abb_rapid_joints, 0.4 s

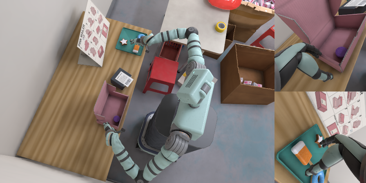R joints 30 83 -42 101 56 -54 50, 497 -475 867, 3 -31 -95, 100 8 0, 81, tips 13 -7 104, 18 86 105, 3 87 105. L joints 23 51 -15 114 90 -87 43, 444 222 890, -21 -23 -95, -90 42 10, 60, tips 13 -3 104, 18 -76 105, 3 -75 105. Torso joints 254. Base. Camera 303 481 2380, 4 -36 -93, -94 -32 8
T_ROB_R: MoveAbsJ [29.8,82.8,-41.9,101.2,56.4,-54.1,49.6], vmax, fine, tool0;
T_ROB_R: g_MoveTo 80.6;
T_ROB_R: Set_thumb [12.8,-7.2,104.0];
T_ROB_R: Set_index [17.9,85.6,105.4];
T_ROB_R: Set_middle [3.2,86.5,105.1];
T_ROB_L: MoveAbsJ [23.4,50.6,-15.0,113.8,90.1,-87.4,43.3], vmax, fine, tool0;
T_ROB_L: g_MoveTo 60.4;
T_ROB_L: Set_thumb [13.3,-2.6,104.3];
T_ROB_L: Set_index [17.6,-75.8,105.0];
T_ROB_L: Set_middle [3.0,-75.4,104.8];
Set_torso [254.4];
Set_base [0.0,0.0,0.0];

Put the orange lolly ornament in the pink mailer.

T_ROB_R: MoveAbsJ [28.1,77.7,-42.6,97.3,50.4,-53.2,51.9], vmax, fine, tool0;
T_ROB_R: g_MoveTo 44.3;
T_ROB_R: Set_thumb [12.9,13.0,104.9];
T_ROB_R: Set_index [17.9,65.5,105.4];
T_ROB_R: Set_middle [3.2,66.2,105.1];
T_ROB_L: MoveAbsJ [23.7,50.5,-15.8,113.2,90.2,-87.9,43.5], vmax, fine, tool0;
T_ROB_L: g_MoveTo 61.0;
T_ROB_L: Set_thumb [13.2,-2.5,104.2];
T_ROB_L: Set_index [16.5,-77.1,105.1];
T_ROB_L: Set_middle [3.0,-75.5,104.8];
Set_base [0.2,0.0,0.0];
